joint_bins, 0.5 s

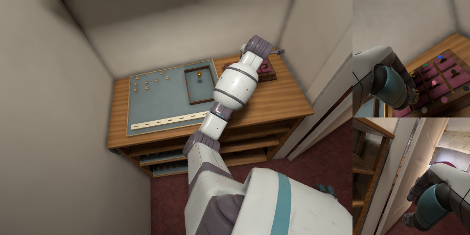R joints 1 28 -43 109 -72 -47 104, 428 -70 623, 56 13 -82, 83 -17 53, 30, tips 21 33 154, 30 83 155, 6 83 154. L joints 49 25 -8 93 2 -84 39, 816 418 889, 8 4 -100, -82 -57 -9, 0, tips 21 -42 153, 25 -70 155, 9 -55 79. Torso joints 494. Base. Camera 61 249 1604, 38 40 -83, 51 -84 -18

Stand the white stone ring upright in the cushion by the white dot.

128 128 128 128 128 128 128 64 128 128 128 128 128 128 128 128 128 127 129 132 126 138 131 123 0 128 128 128 128 128 128 128 128 128 128 128 128 128
